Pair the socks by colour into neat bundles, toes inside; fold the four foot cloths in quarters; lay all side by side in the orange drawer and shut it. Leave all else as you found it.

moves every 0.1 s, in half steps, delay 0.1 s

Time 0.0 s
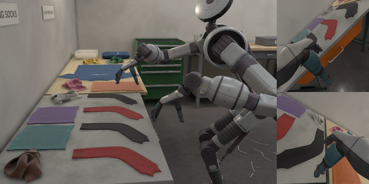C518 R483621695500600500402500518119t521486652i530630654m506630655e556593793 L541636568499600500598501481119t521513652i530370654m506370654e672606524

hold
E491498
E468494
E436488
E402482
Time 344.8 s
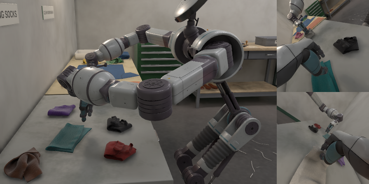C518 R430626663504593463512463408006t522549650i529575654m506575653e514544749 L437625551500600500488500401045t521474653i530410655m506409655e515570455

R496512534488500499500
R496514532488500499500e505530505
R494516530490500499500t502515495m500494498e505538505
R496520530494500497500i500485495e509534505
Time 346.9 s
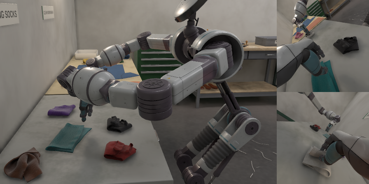C518 R428635678505591459511459409019t521539653i530578655m506578654e517554751 L437625551500600500488500401045t521474653i530410655m506409655e515570455

R498500514516500502500t500495500i500504500m500504500
R498500516512500501500t500494500i500506500m500506500
R498500520510500501500t500493500i500507500m500507500
R497502526508500501500
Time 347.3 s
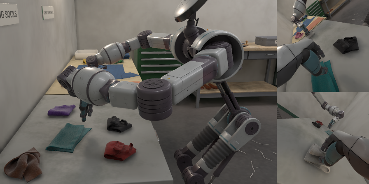C518 R428636682504595469512469406031t521532653i530583655m506584655e517552752 L437625551500600500488500401045t521474653i530410655m506409655e515570455

R497502528506500501500
R496502530506500501500i500501500
R494502532506500501500
R496502532506500501500
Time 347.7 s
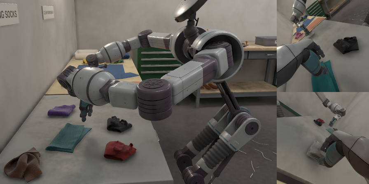C518 R427636688503596474512473404038t521529653i530587655m506587654e518552752 L437625551500600500488500401045t521474653i530410655m506409655e515570455

R496504532506500501500
R496502532506500501500
R497500528506500501500
R497500524506500501500
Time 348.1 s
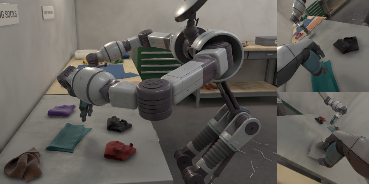C518 R426637695503597477512477403038t521529653i530587655m506587654e519551753 L437625551500600500488500401045t521474653i530410655m506409655e515570455

R498500520508500501500
R498498514510500501500
R499480508510500501500
R499458506512500501500
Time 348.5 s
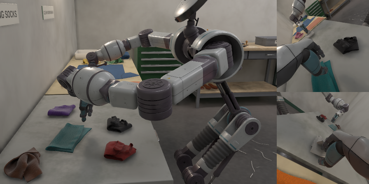C518 R426636699502599483512483402038t521529653i530587655m506587654e519549753 L437625551500600500488500401045t521474653i530410655m506409655e515570455

R500432502514500502500
R500424500514500500500
R500448500
R500482500504500500500
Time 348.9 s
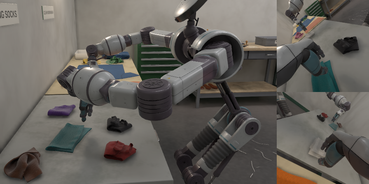C518 R426622700501600493512493401038t521529653i530587655m506587654e522544754 L437625551500600500488500401045t521474653i530410655m506409655e515570455

hold
hold
hold
R500500500
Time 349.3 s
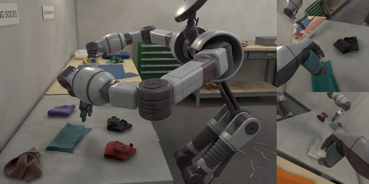C518 R426622700501600493512493401038t521529653i530587655m506587654e522544755 L437625551500600500488500401045t521474653i530410655m506409655e515570455

R502494496500504500500i500501500m500501500 L498512498500502500500t500501500
R505482493500510500500 L495536495502506500500
R505474489502516500500t500499500m500501500 L495552495504510498500i500499500m500499500
R506472485502518500500 L495550495504508498500
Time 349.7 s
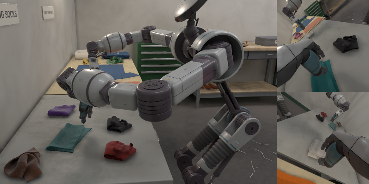C518 R426619699500600494507494400039t521529653i530588655m506588654e525543756 L436630551500600501485501401045t521475653i530409655m506409655e515574456

R508470485502516500500i500501500m500501500 L496542498502506500500
R510472487502516500500 L496534498e497512506
R508472485502518500500t500499500m500501500 L500528500e500504502
R508472487502518500500 L500524500
